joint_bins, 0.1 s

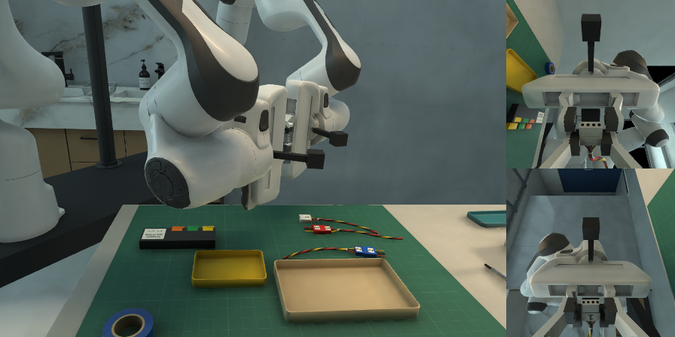R joints -23 24 33 123 88 75 -54, 593 -91 206, 0 100 0, 0 0 -100, 29. L joints 30 25 -4 116 112 75 -53, 572 -78 206, 0 -100 0, 0 0 100, 20. Camera 887 -614 370, -53 77 -35, 81 58 5

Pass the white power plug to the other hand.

126 128 127 128 126 130 128 93 127 127 128 130 127 129 128 1
